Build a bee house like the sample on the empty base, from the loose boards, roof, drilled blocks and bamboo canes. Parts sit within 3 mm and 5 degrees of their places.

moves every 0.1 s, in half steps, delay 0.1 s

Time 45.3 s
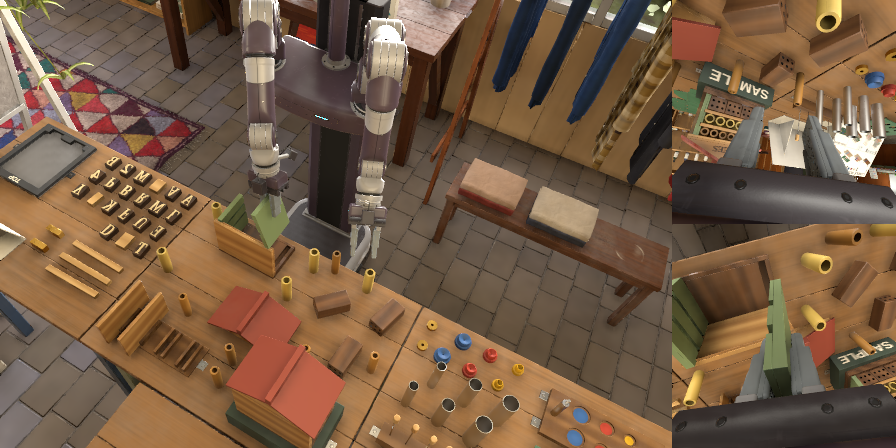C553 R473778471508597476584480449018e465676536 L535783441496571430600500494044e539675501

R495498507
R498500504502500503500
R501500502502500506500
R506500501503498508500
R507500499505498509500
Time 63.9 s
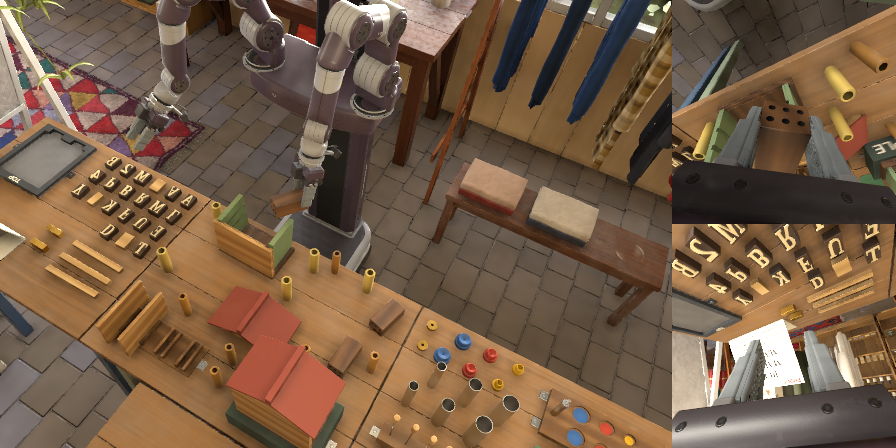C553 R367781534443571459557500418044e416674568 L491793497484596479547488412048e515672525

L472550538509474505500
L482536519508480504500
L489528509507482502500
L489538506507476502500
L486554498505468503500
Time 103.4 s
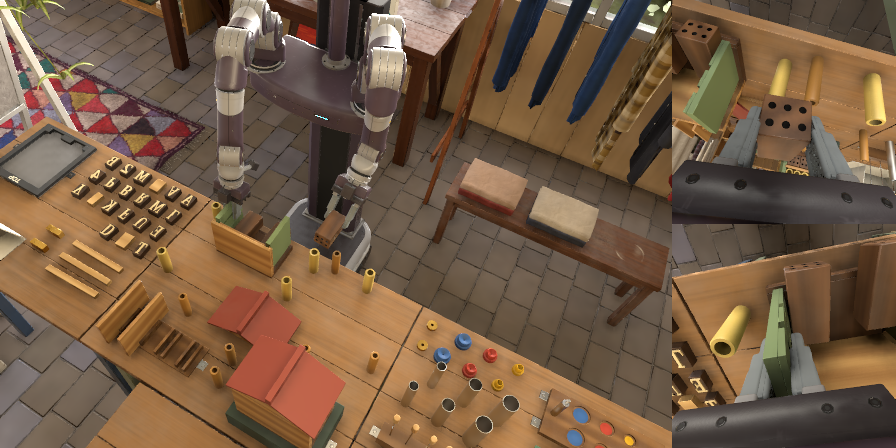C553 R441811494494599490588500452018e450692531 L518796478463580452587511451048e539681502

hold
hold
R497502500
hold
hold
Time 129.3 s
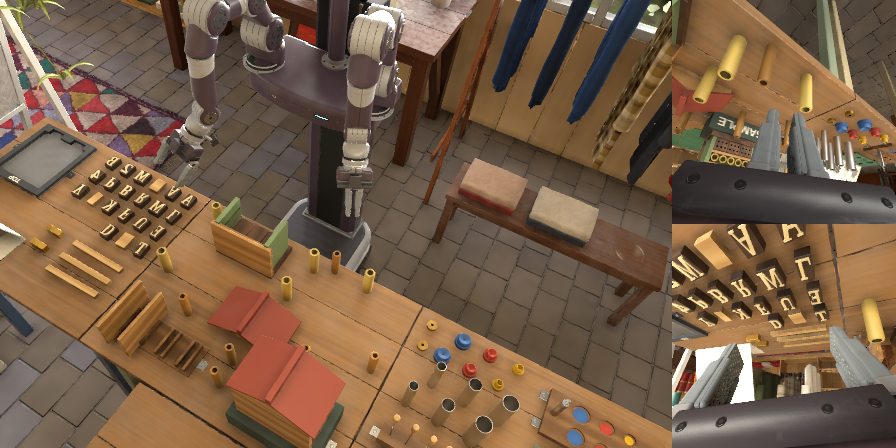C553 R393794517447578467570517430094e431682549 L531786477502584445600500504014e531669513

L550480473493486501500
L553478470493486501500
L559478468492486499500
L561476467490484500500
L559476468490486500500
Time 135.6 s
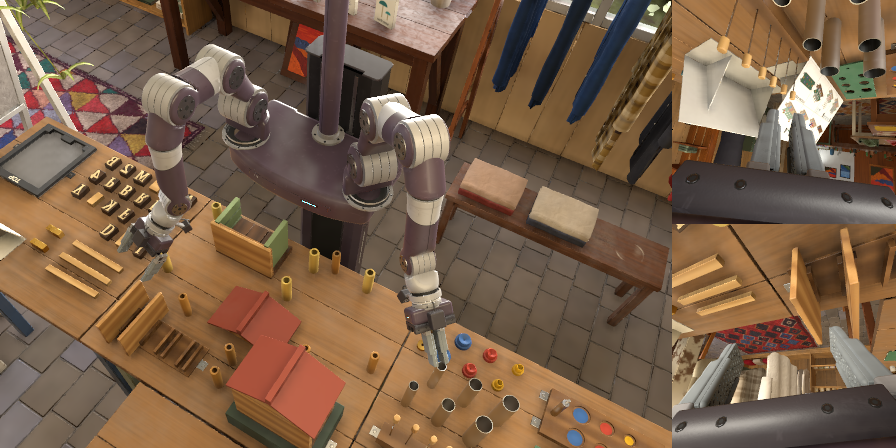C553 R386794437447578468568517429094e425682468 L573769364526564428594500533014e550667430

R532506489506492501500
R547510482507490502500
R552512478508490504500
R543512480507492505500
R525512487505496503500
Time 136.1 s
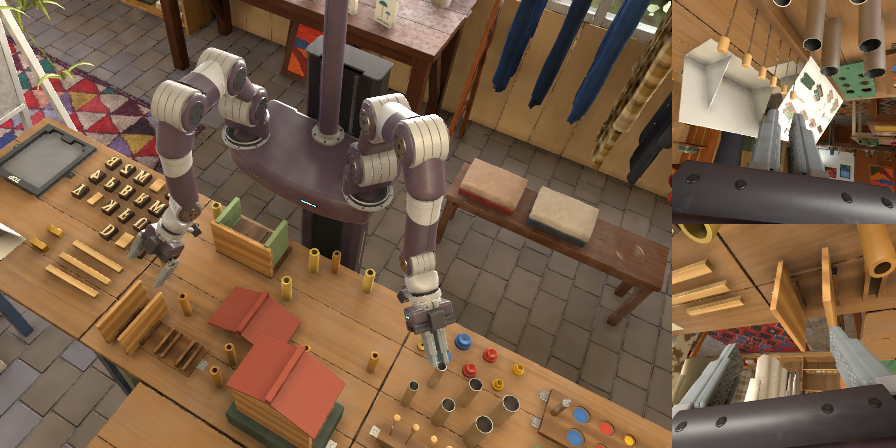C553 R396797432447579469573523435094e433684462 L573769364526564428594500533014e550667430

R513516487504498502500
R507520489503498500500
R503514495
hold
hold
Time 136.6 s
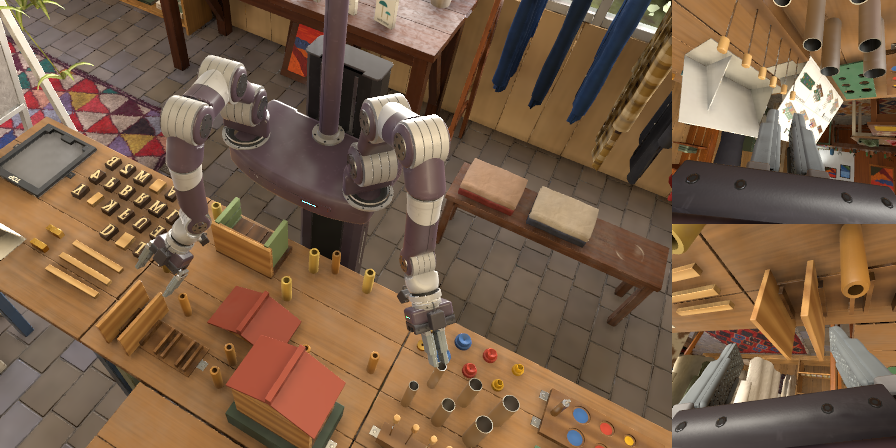C553 R399801429447579470573526437094e434687458 L573769364526564428594500533014e550667430

hold
R484502500496494495460
R466508500491488486460
R447512502485482479468
R434516502483478473500
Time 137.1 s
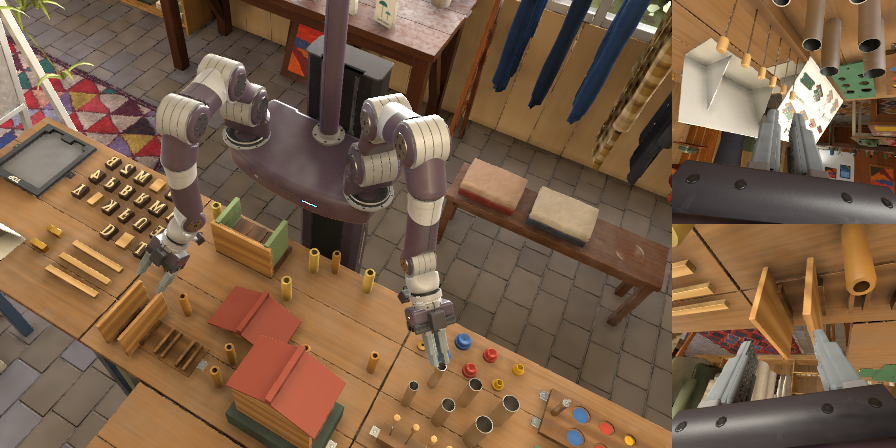C553 R394802428453581464578519441054e425688463 L573769364525565428594500533014e550667430

R438528497485478476500
R447540489490484482500
R465544480494492489500
R479542478
R492526484
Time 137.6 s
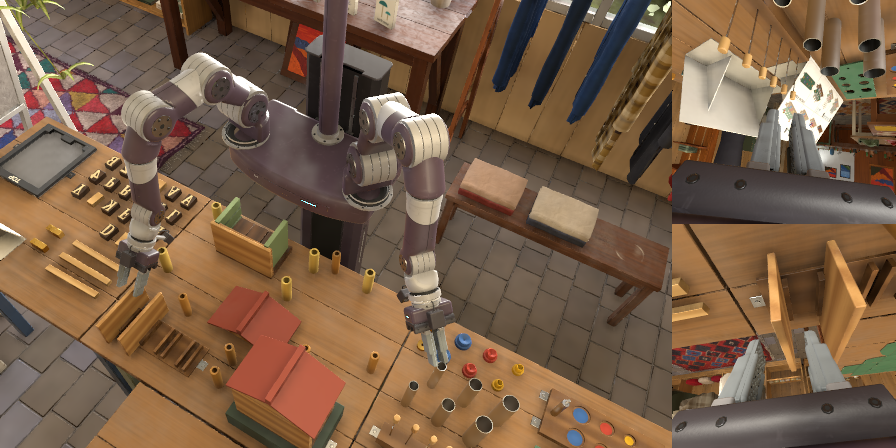C553 R381812425472583451587500451044e410699467 L573769364526564428594500533014e550667430

R498510494498500501460
R500500500498500501460
R500498503500500500460
hold
R500500500
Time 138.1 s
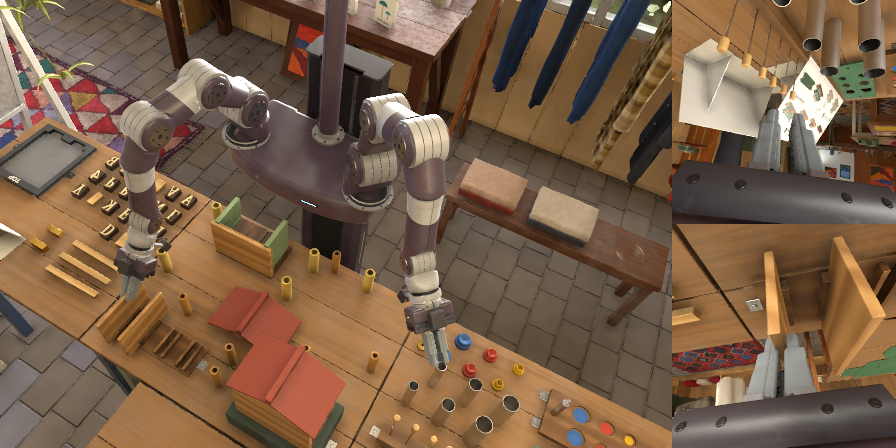C553 R380814424472583451587500451009e410700467 L573769364526564428594500533014e550667430

hold
hold
hold
R501476502
R501452502
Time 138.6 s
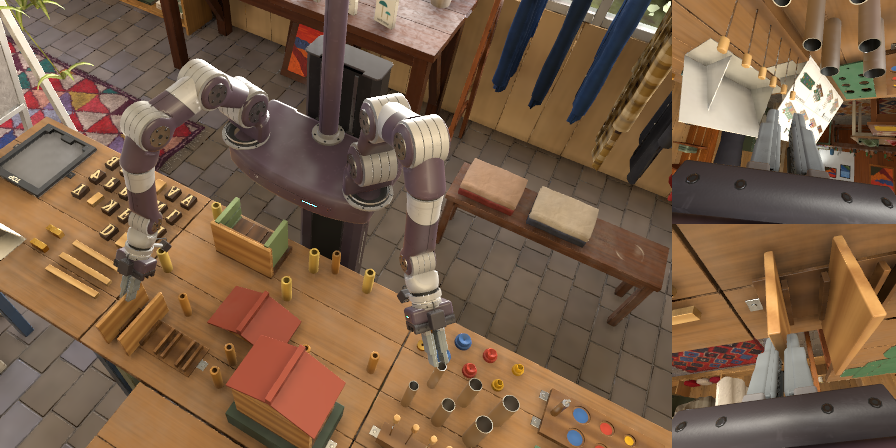C553 R380814424472583451587500451009e410699467 L573769364526564428594500533014e550667430

R501430502498498501500
R501422502498496501500
R501432502500494503500
R503452503500490503500
R505462506499486506500
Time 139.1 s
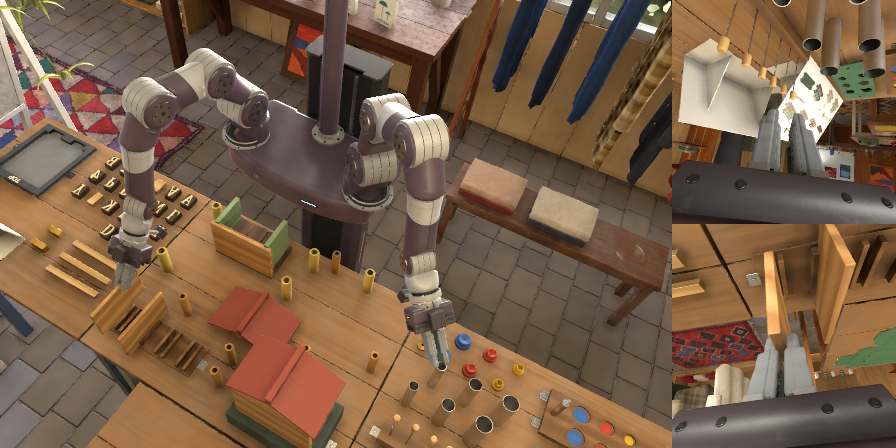C553 R381797424472582450589502454009e414685472 L573769364526564428594500533014e550667430

R508458509499480508500
R517444514500466513500
R525432518501452517500
R529432523501448520500
R529440523501450520500
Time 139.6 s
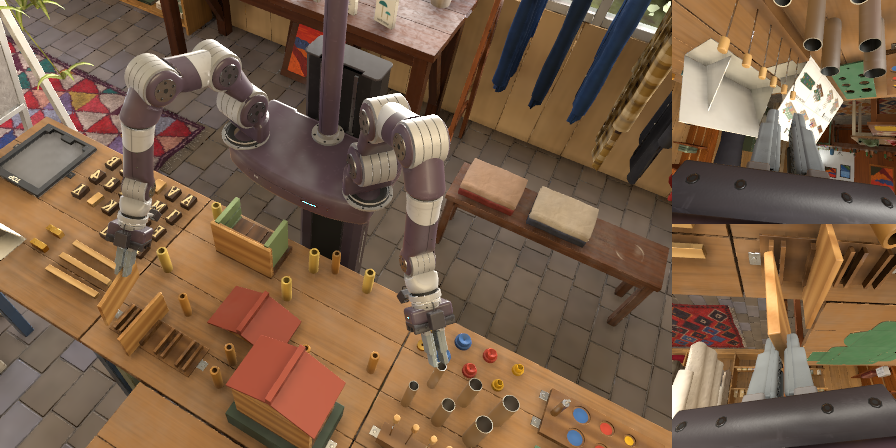C553 R385784427479580443598513482009e417673480 L573769364526564428594500533014e550667430

R521456516501462514500
R515468511500474510500
R513472513499480508500
R516470513499482508500
R518466516499482508500
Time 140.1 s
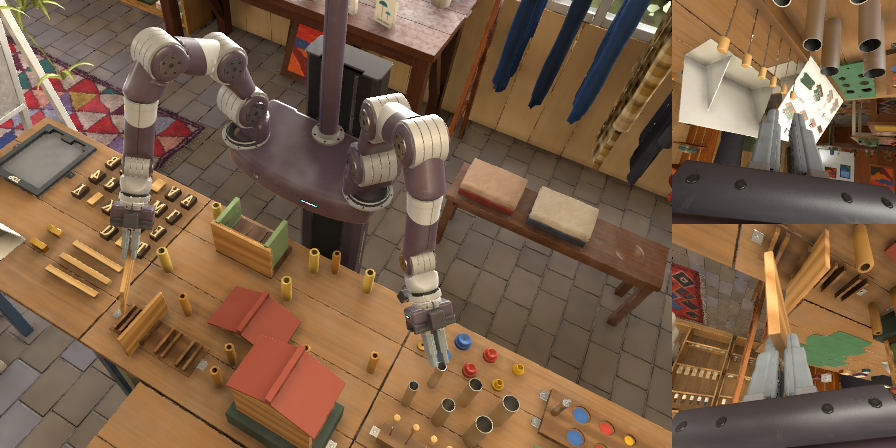C553 R390774431487578439596524510009e420666487 L573769364526564428594500533014e550667429

R517466517499482508500
R510476512499488506500
hold
hold
R500500500
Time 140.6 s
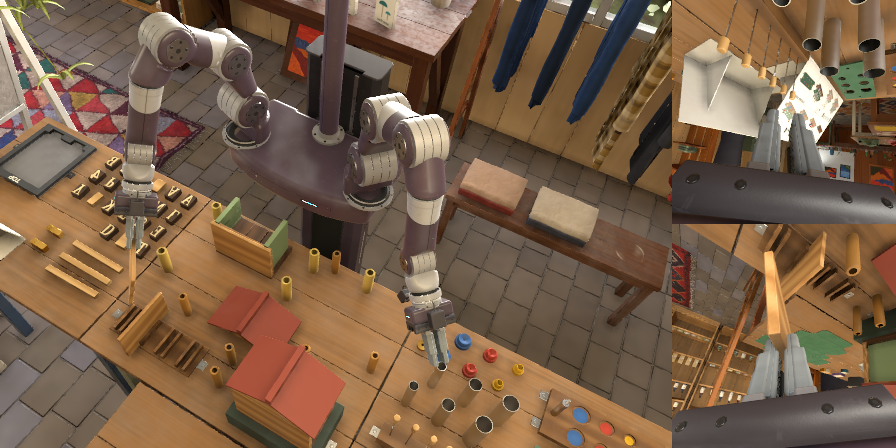C553 R393768433489578438594529520009e423662490 L573769364526564428594500533014e550667430

hold
B495501500
B485502500
B473504499
B462505499
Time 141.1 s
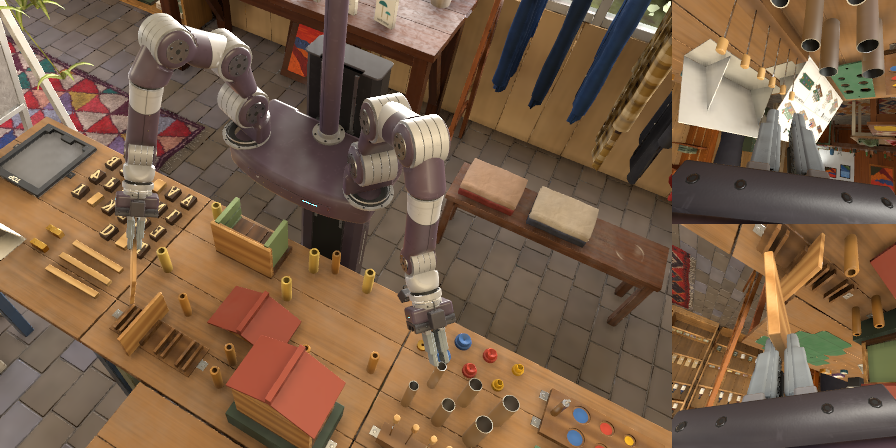C553 R395769435489578438594528520009e426662495 L575769366526565428594499533014e554667434

B453506499
B446507499
B439509499
B435509499
B433509499
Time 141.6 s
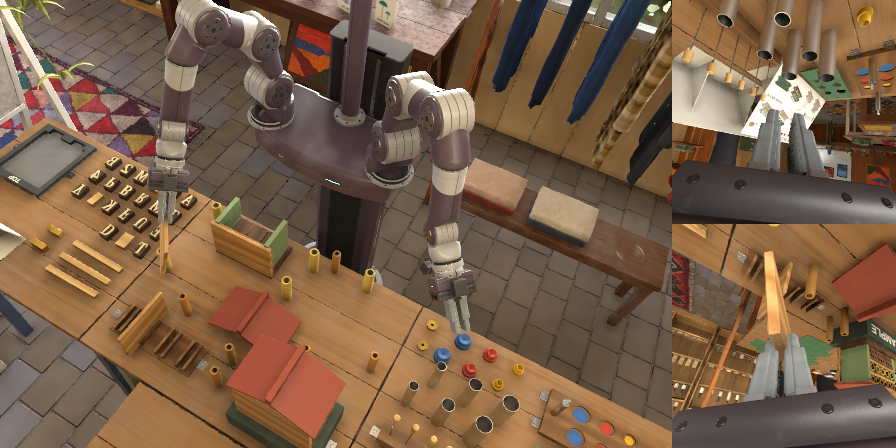C553 R412769458489578438594529519009e444662518 L592769389525564428594500533014e571667457

B431510499
B433510499
B436509499
B442508499
B450507499
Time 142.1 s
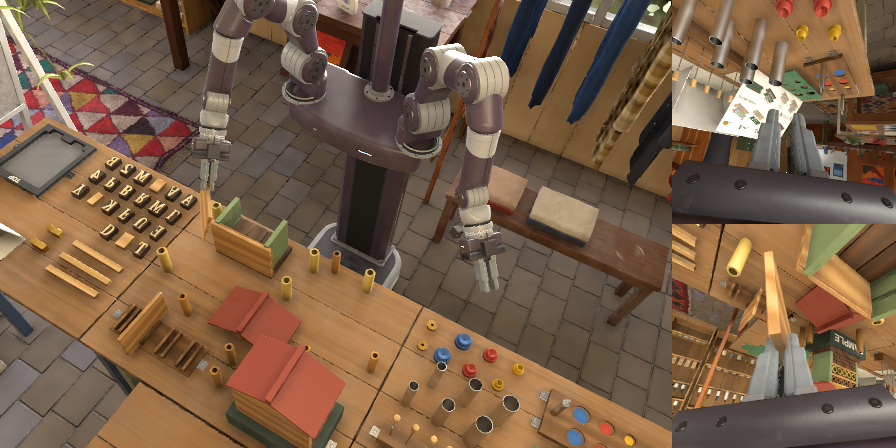C553 R434768487488578438594529519009e466662545 L614769416525564428595500532014e592667484

B458506499
B468504499
B478503499
B490502500
hold
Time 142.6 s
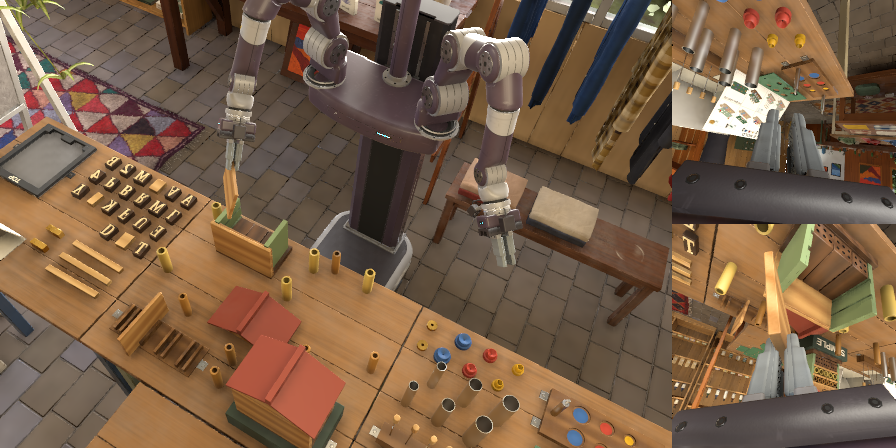C553 R445768501488577438594529518009e475662557 L625768430525564427595500532014e602667495

R496502495
hold
hold
hold
hold
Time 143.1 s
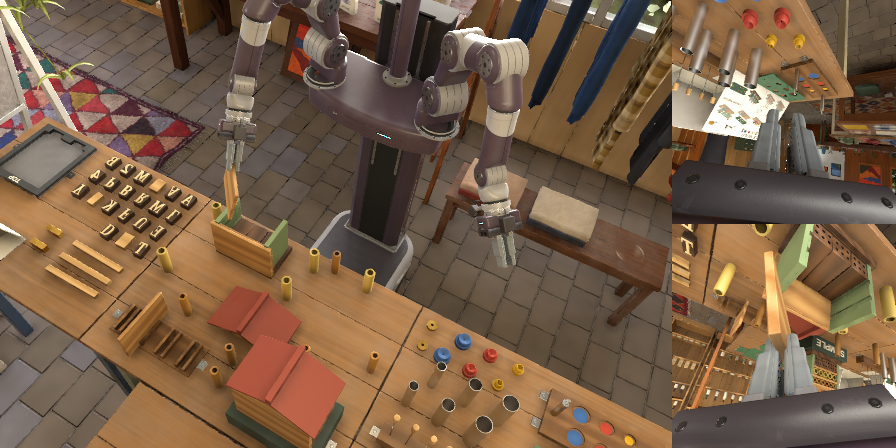C553 R445769500488578438594529518009e475662557 L624769429525564428595500532014e602667495

hold
hold
R506488508497490505500
R517478517492480512500
R525476526490474516500
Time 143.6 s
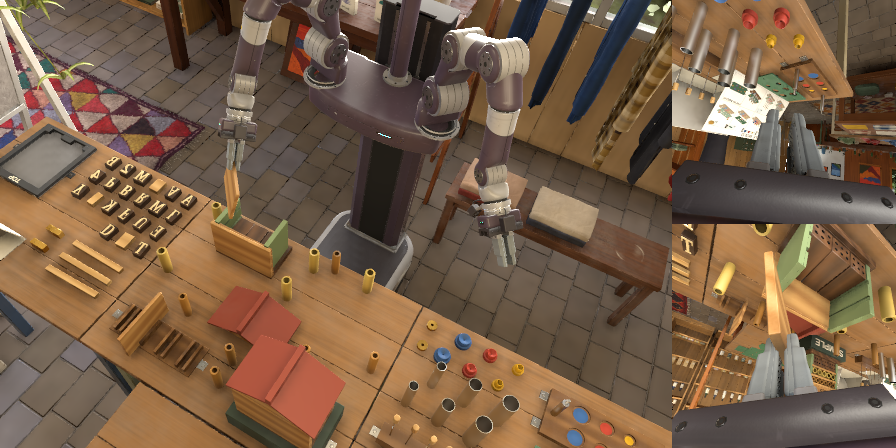C553 R446767501489576436592532523009e476661559 L624769429525564428595500532014e602667495

R529482528490472516500
R525492523495474512500
R518502519495480510500
R525510523493474511500
R536520533487462516500
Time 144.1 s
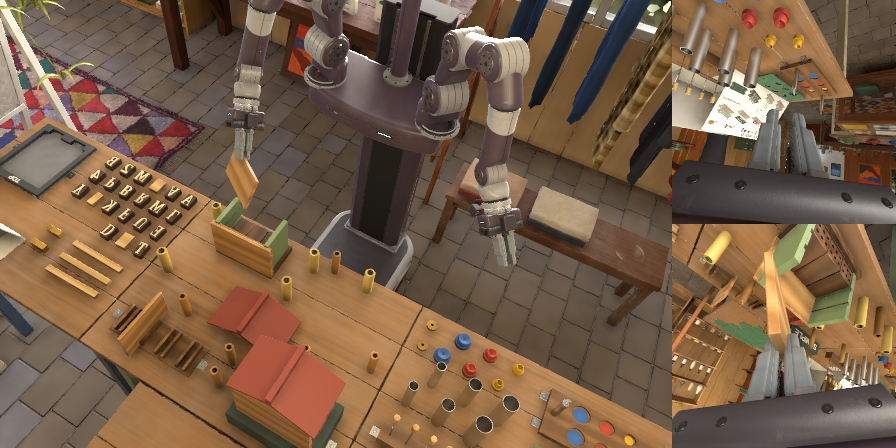C553 R452765507495571430580545539009e477661564 L624769429525564428595500532014e602667495

R546536542475448523500
R554552549461440531500
R552568545447448537500
R545578538437460540500
R533580527438476542500
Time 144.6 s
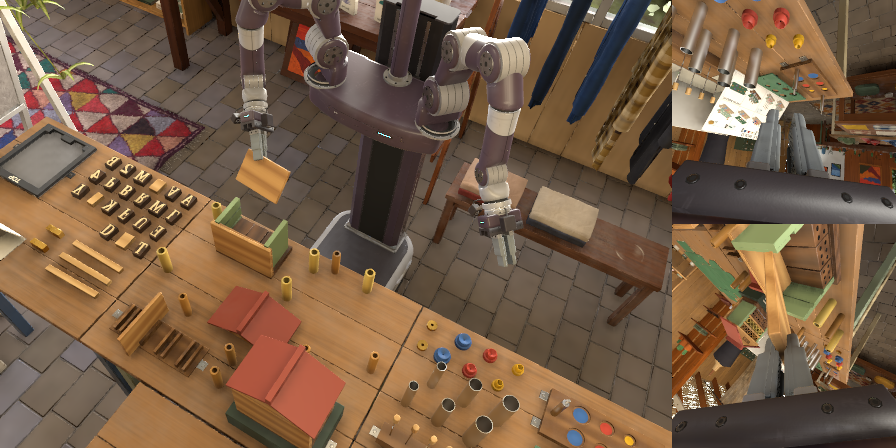C553 R465778517516546413542577548009e456688570 L624769430525564428595500532014e602667495

R520570517450492540500
R513554510466498531500
R507538505481500521500
R503532500489500517500
R499540498492502515500
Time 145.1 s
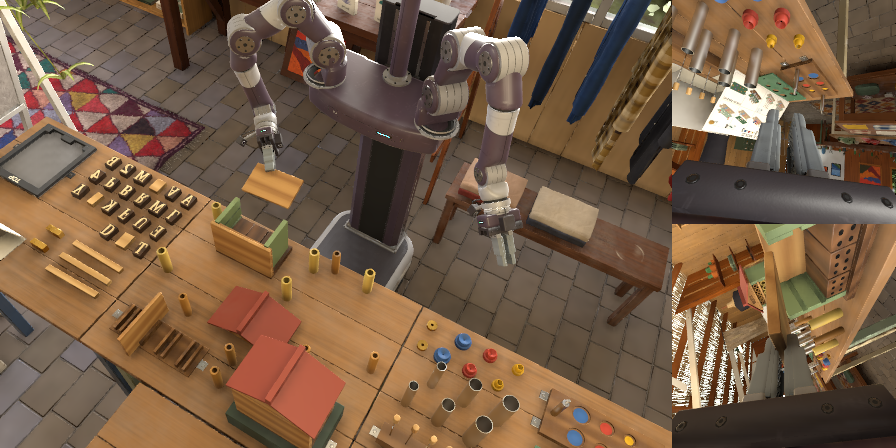C553 R469793520515518403514597520009e450717575 L624769430525564428595500532014e602667495

R498570494495502510500
R494596490497500505500
R494592490
R496568493
R499538496
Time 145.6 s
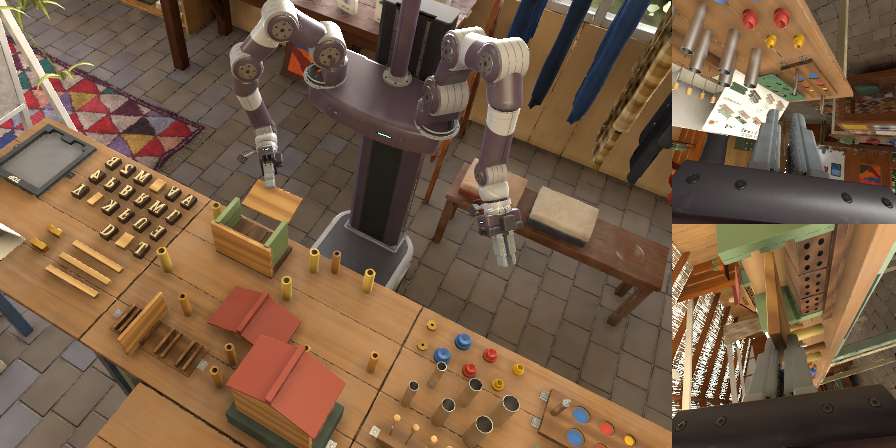C553 R468813517514514402508599515009e450739573 L624769429525564428595500532014e602667495

R500512500
hold
hold
hold
R502498496
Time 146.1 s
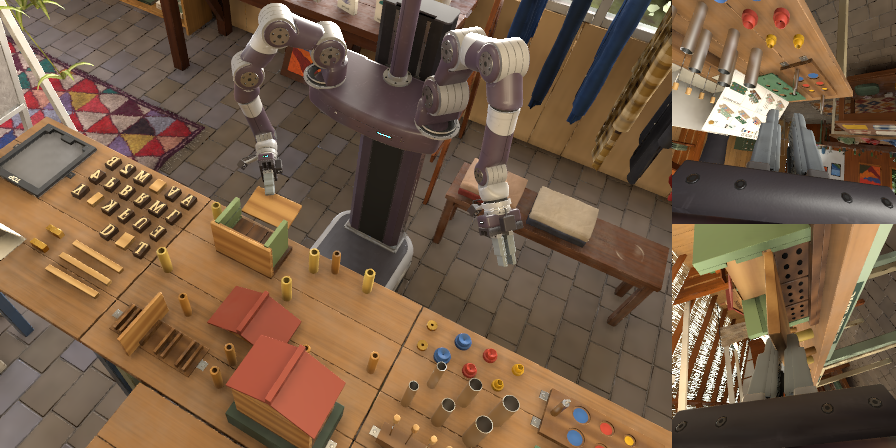C553 R467816517513515402508598516009e450740572 L624769430525564428595500532014e602667495

R504498492499498498500
R504498489
R501500492500498500500
R498500491
R496498495
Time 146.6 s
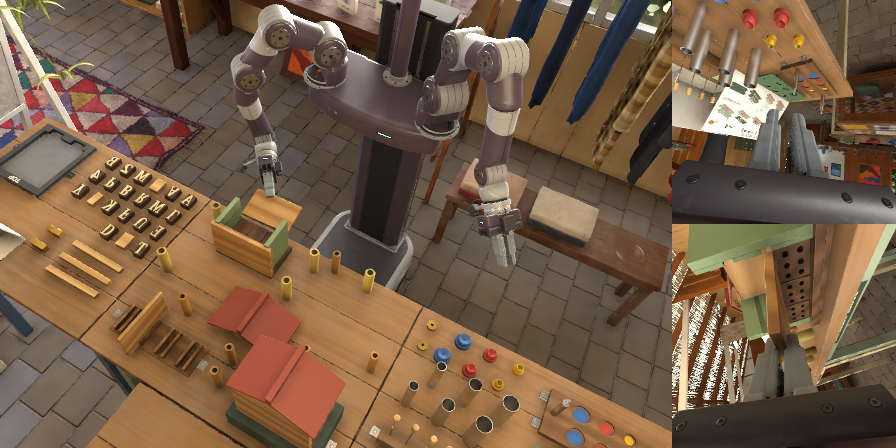C553 R468816514515515402508598516009e451740569 L624769429525564428595500532014e602667495

R499496498
R497496500497500500500
R496498501496500501500
R496502501494500502500
R496502498
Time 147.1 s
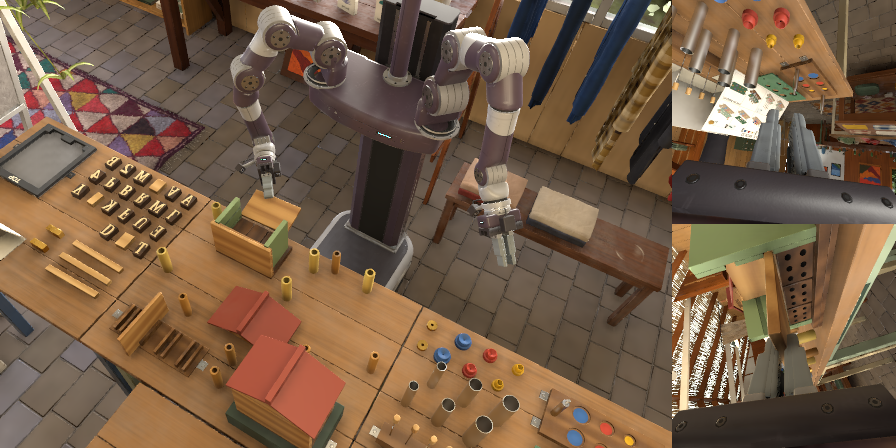C553 R467816514515513402507599514009e451741569 L624769429525564428595500532014e602667495

R497502497496502501500
R499504498494504502500
R499504498491504502500
R497504497493504504500
R499506496493504504500
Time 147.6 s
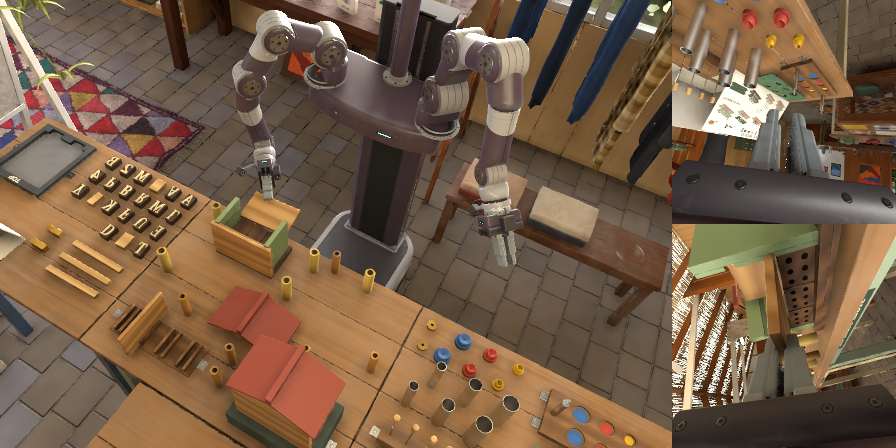C553 R466817513514508401505600508009e452745569 L624769430525564428595500532014e602667495

R498506491493504504500
R498504491493504504500
R499502496
R500500500
hold
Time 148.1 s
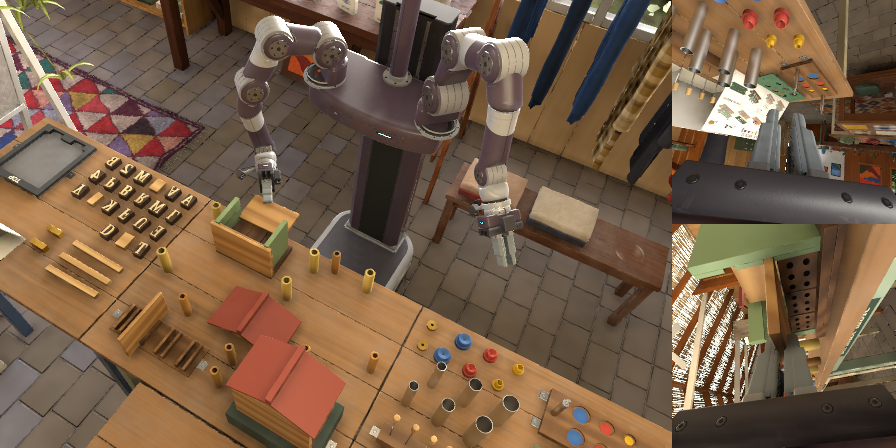C553 R466819511511503401502600504009e453749567 L624769429525564428595500532014e602667495

hold
R500500500498500501500
R496502495496502501500
R491502486494502502500
R485502476495500504500
R479500466
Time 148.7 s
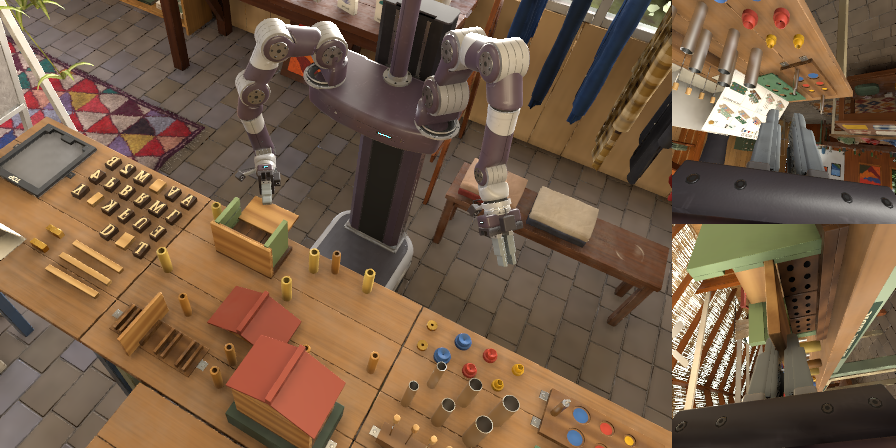C553 R465819509511501401501600501009e454751564 L624769430525564428595500532014e602667495

R479500463
R478498461
R479498463
R481498469500502500500
R490498482
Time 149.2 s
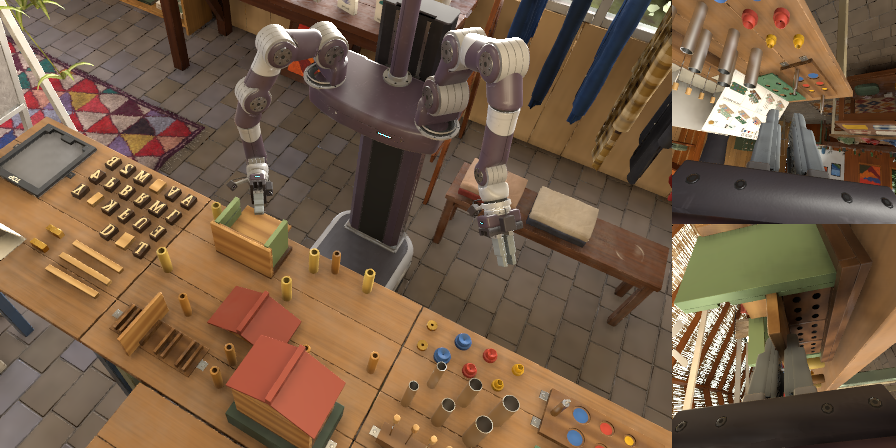C553 R459819498511500401500600500009e455751557 L624769429525564428595500532014e602667495

R496498495500500500510
hold
hold
hold
hold
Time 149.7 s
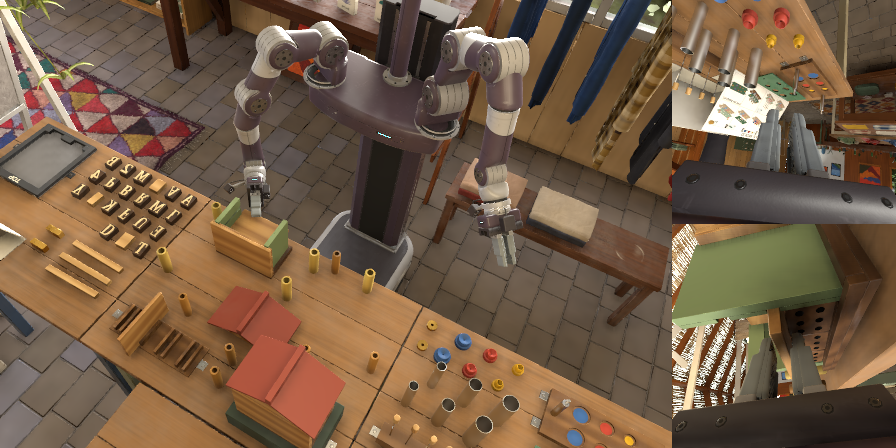C553 R458819497511500401500600500019e455751557 L624769429525564428595500532014e602667495

hold
R510498515
R520498527
R523498533
R520498530
R513498518
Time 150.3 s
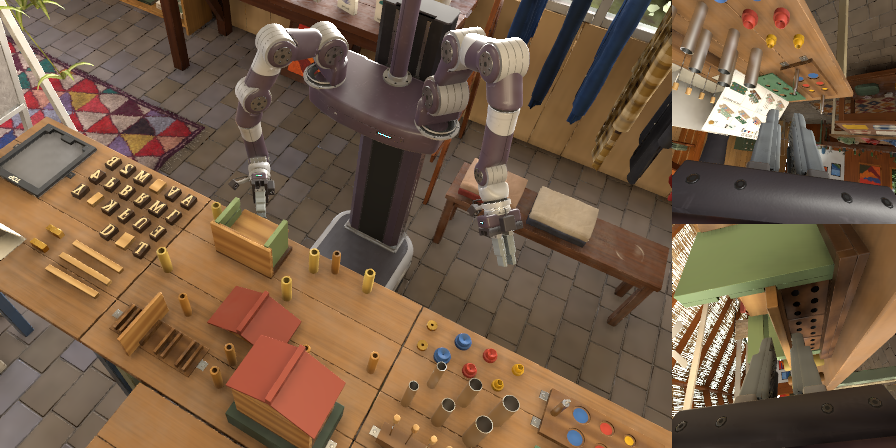C553 R462819502511501401500600501019e455751560 L624769430525564428595500532014e602667495

R506498508
hold
hold
R500500500498500501487
hold
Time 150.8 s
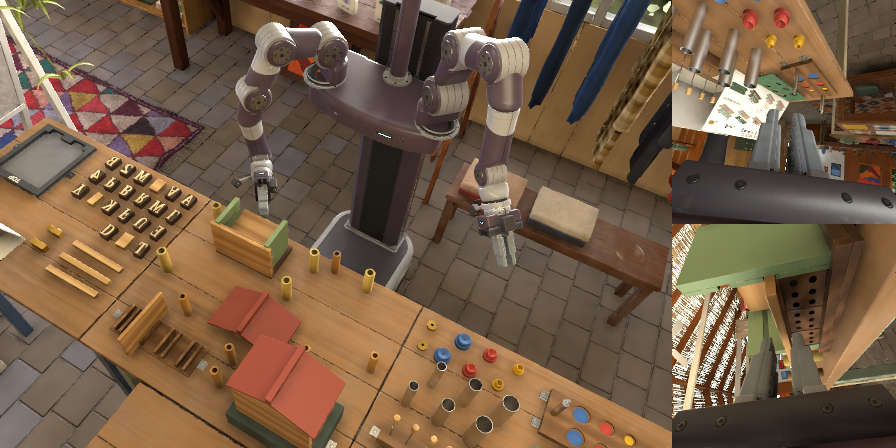C553 R463819503511500401500600500004e455751561 L624769429525564428595500532014e602667495

R501498502
hold
R500498500
R495498491
R489498481
R487498475
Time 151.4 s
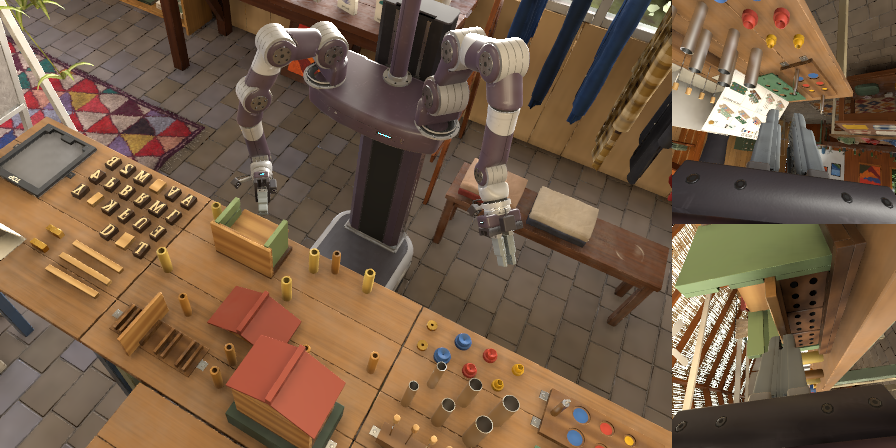C553 R462819501511500401500600500002e455751559 L624769430525564428595500532014e602667495

R485500473
R488500479
R491498484
hold
hold
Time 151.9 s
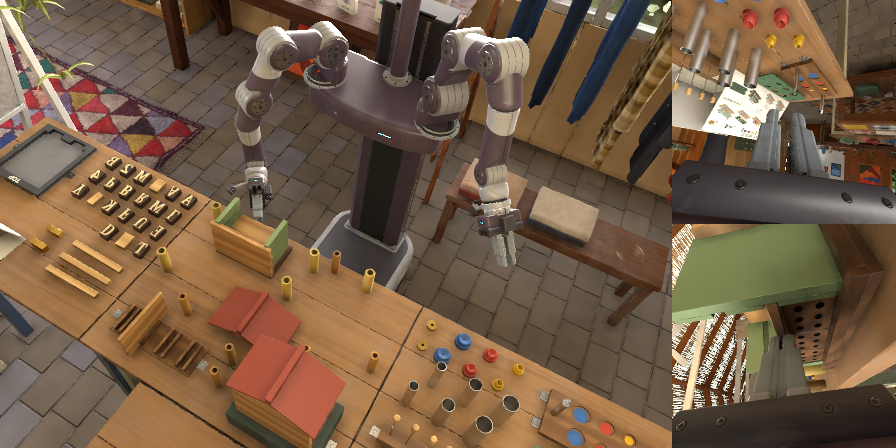C553 R459819496511500401500600500002e456752555 L624769429525564428595500532014e602667495

R498498501
hold
R501498504
R510490521500502497500
R519476541502502496540
R521450556506506485540
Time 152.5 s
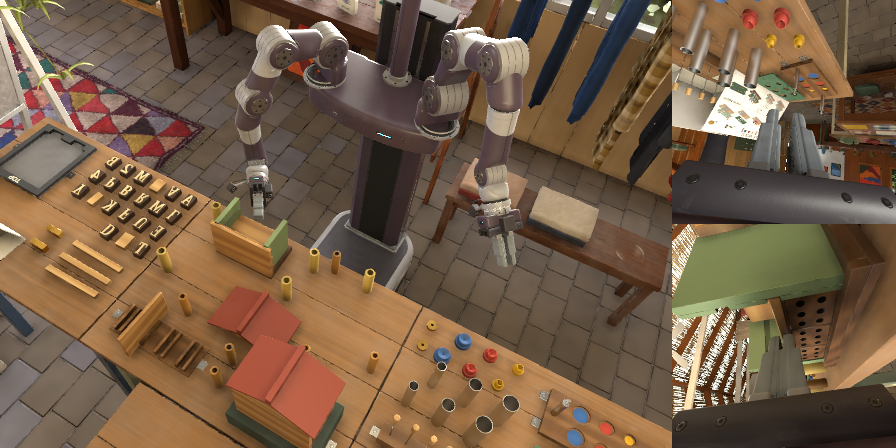C553 R461817499510501401501600501002e455749558 L624769429525564428595500532014e602667495

R516426560509512474540
R501406554512516471520
R486398548511518475500
R476418531507514486500
R470440517503510497500
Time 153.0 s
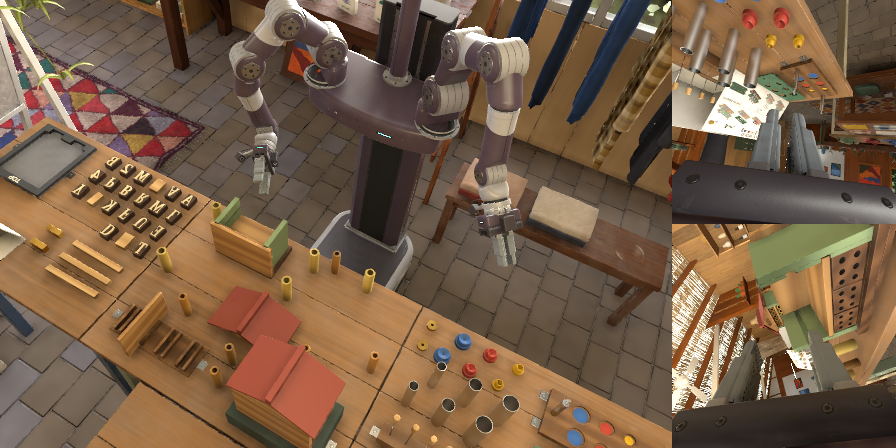C553 R460796512497510401522597509052e451723567 L624769430525564428595500532014e602667495

R468458506502506506500
R464468501503504513500
R452472493510502528500
R436474486519498544500
R423482474532494562500
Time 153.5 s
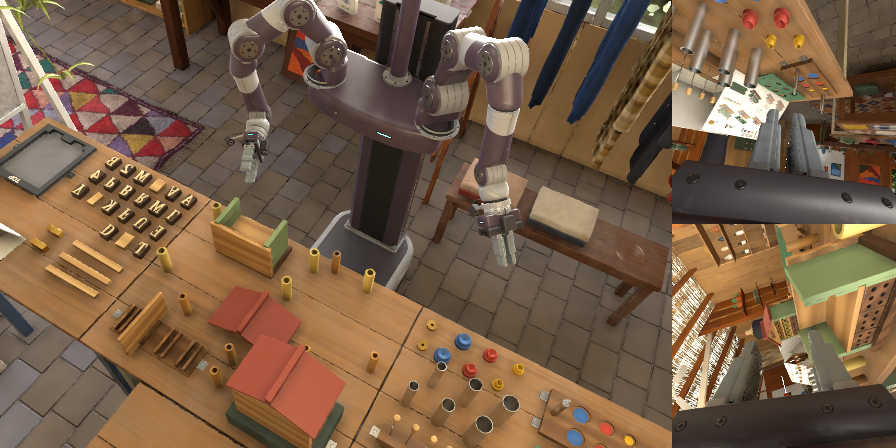C553 R448788512491518402503598518052e452709569 L624769430525564428595500532014e602667495

R415492464542492574500
R413504456549488579500
R416514450553486578500
R415524443556482576500
R417530439558482572500
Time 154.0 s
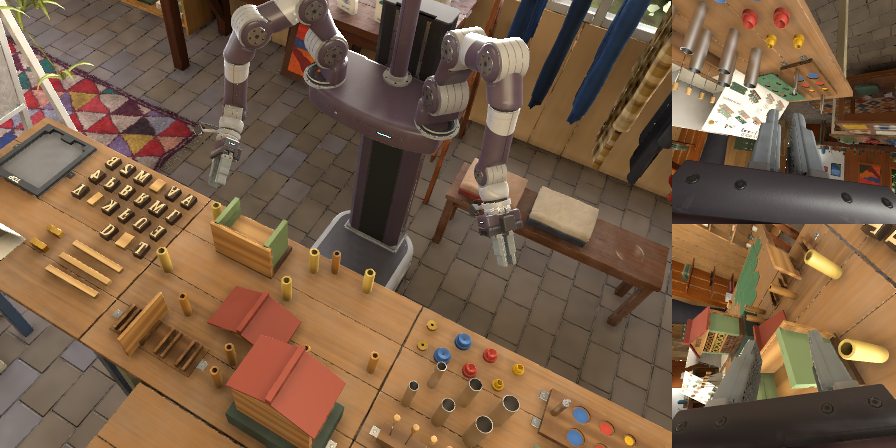C553 R426790499480549415439562550052e458697559 L624769430525564428595500532014e602667495

R426534440552484561500
R435532442543486550500
R454526455531490534500
R467518467521494522500
R475516474513496515500
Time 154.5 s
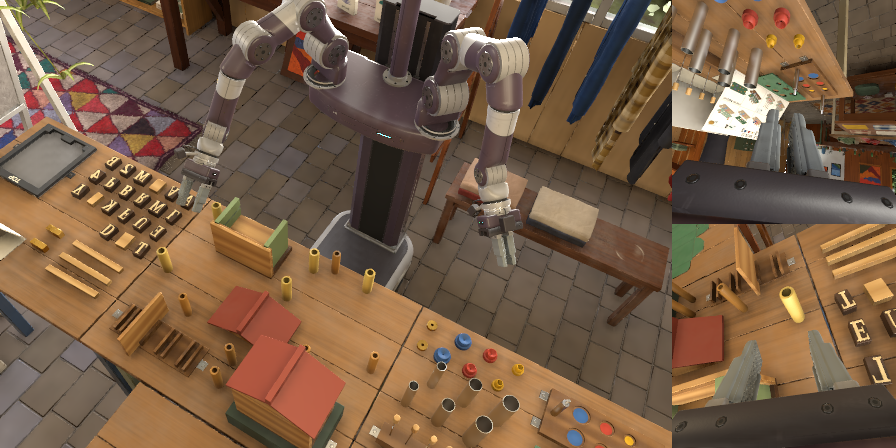C553 R410798486467565431417515554052e460702548 L624769429525564428595500532014e602667495

R477518470509496514500
R467528452506494516500
R456536435500494518500
R460540437497494515500
R471534454
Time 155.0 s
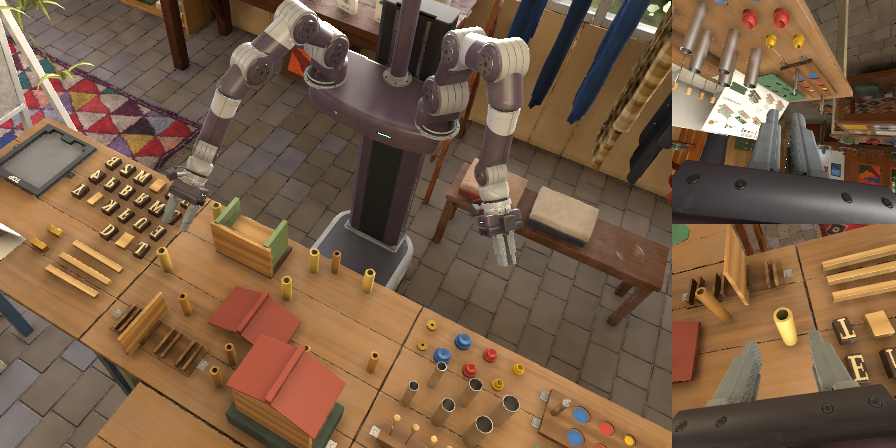C553 R401805472462563432413501549052e457717541 L624769429525564428595500532014e602667495

R488518476497500503500
hold
hold
hold
hold
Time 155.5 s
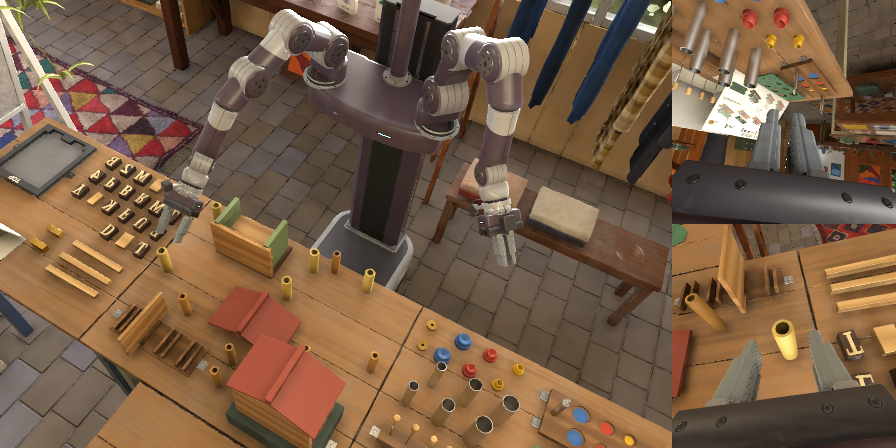C553 R399807469461561431413500549052e456721539 L624769430525564428595500532014e602667495

hold
hold
R500500503
hold
hold
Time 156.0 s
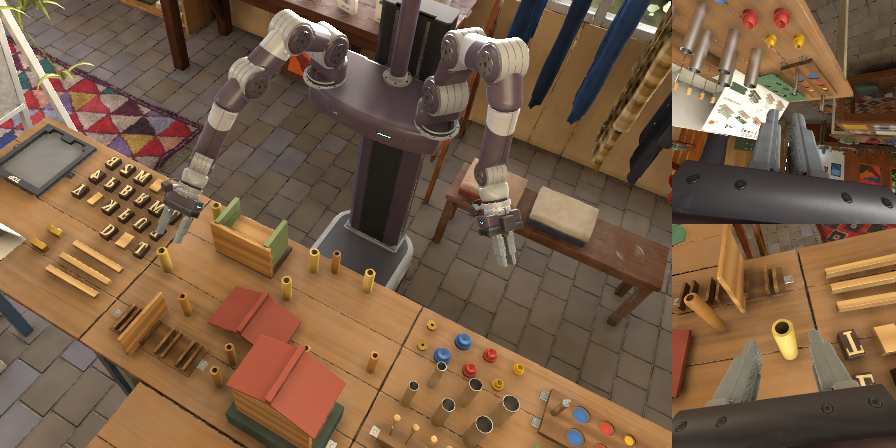C553 R399808469461561431413500549052e456721539 L624769429525564428595500532014e602667495

hold
R494510484
R486522468501498502500
R481530461
R482528466
R489518478
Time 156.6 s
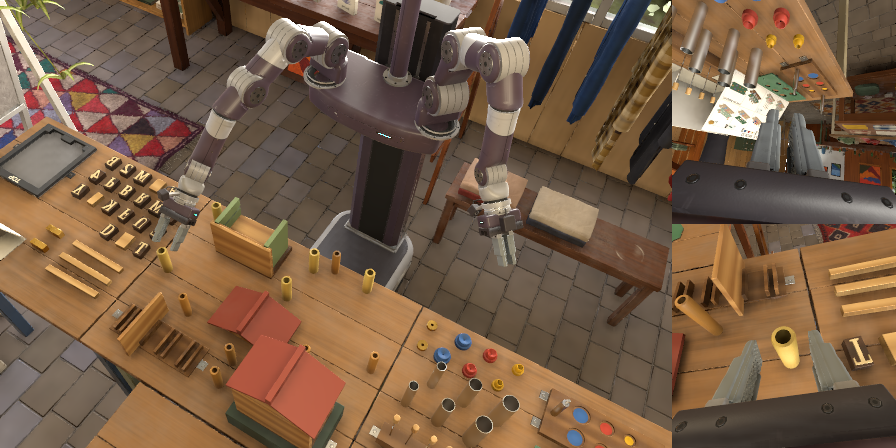C553 R395813462461562432413499549052e454730535 L624769429525564428595500532014e602667495

R495506491
hold
hold
hold
R500498500500500500467
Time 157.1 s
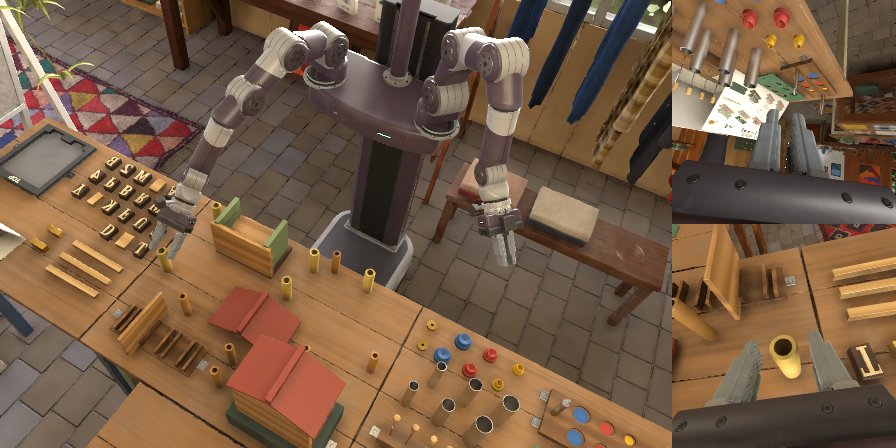C553 R394815460461562431413499549052e454732534 L624769430525564428595500532014e602667495

hold
hold
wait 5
R500496503
hold
R501496502
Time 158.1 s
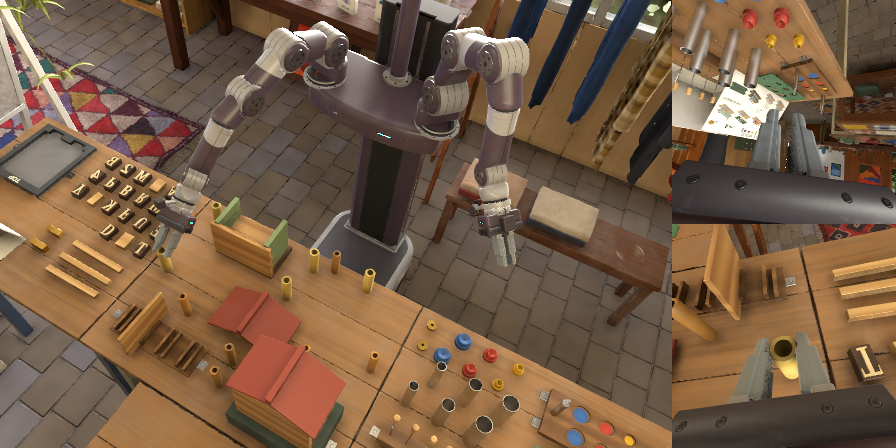C553 R394815460461562431413499549028e454732534 L624769429525564428595500532014e602667495

hold
hold
R503472503
R503446503499502498500
R508424506498504494500
R512416508495506488500
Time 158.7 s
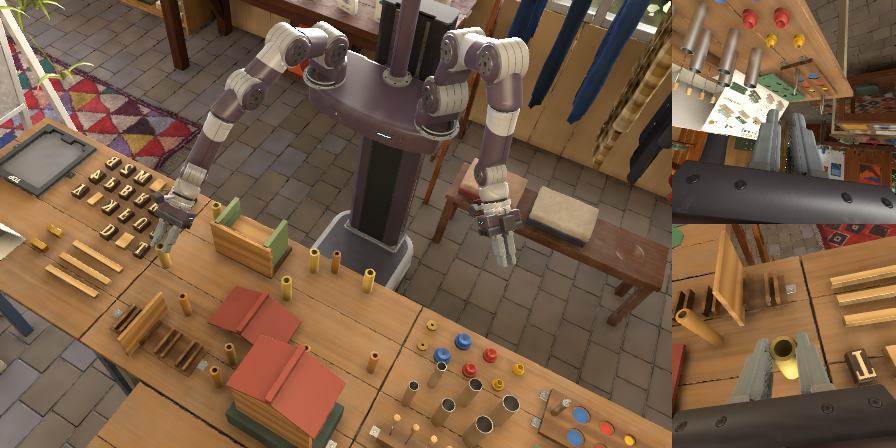C553 R395806460461561431413501550028e455723535 L624769429525564428595500532014e602667495

R514432507494508487500
R512458508494508487500
R515466508493512485500
R520458512489516478500
R535444520483526465500
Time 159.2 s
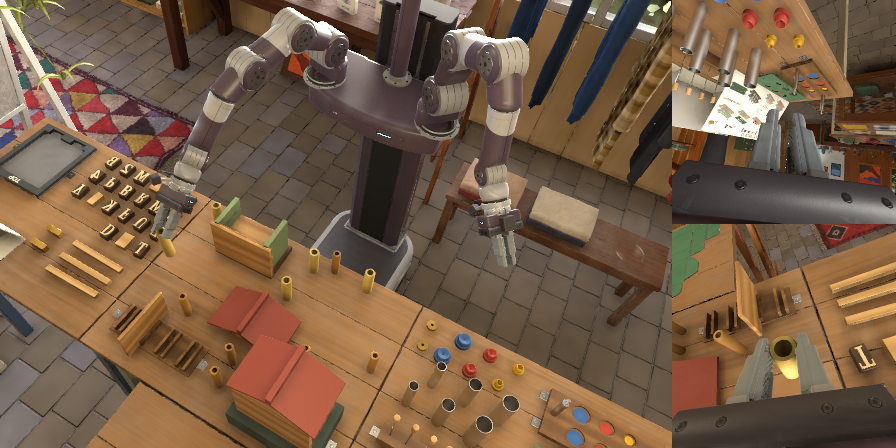C553 R399792462463562431420517558028e456708536 L624769429525564428595500532014e602667495

R550434528477536451500
R565434537472546439500
R575444542469552432500
R577456542469556429500
R579468541468556428500
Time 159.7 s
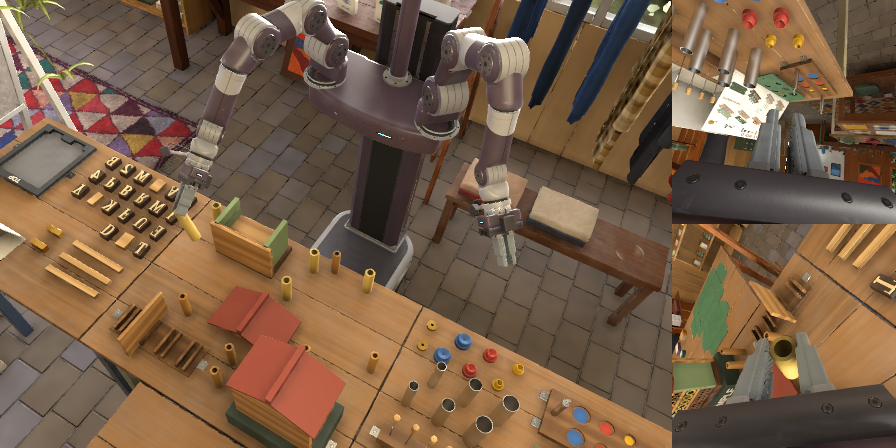C553 R415778471466562430471564571028e465687542 L624769430525564428595500532014e602667495

R579476541469556429500
R577484542470558431500
R581490544473560431500
R581496544473560431500e535464507 Le498500501
R584504544474560433500
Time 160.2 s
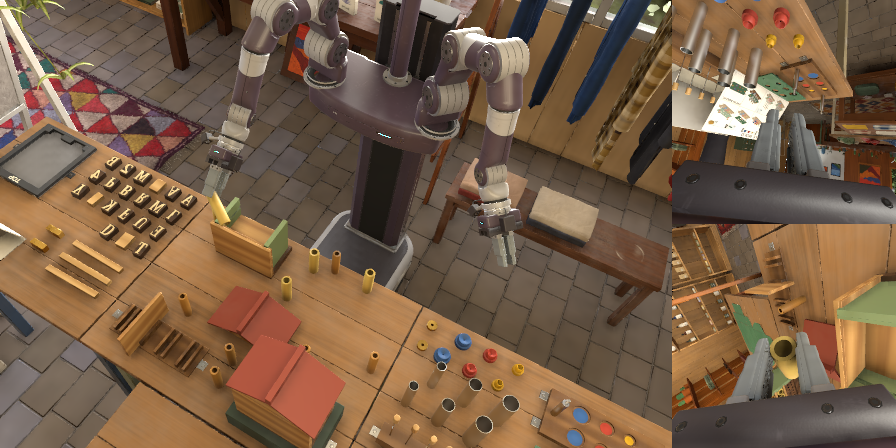C553 R436774482467564430550574544028e475675546 L624769429525564428595500532014e602667496

R587512544476562431500
R591524546479564432500
R597532546482564432500
R601550545484562435500
R600564541488558439500
